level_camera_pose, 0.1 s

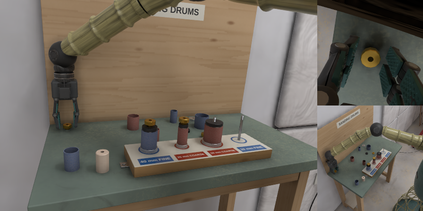R -309 291 773, 0 100 -1, 94 0 33, 44. Camera 1180, 1 27 96, 100 -5 0
R423573443500600499594500533044

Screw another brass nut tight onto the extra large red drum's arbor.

R423575443500600500594500533044
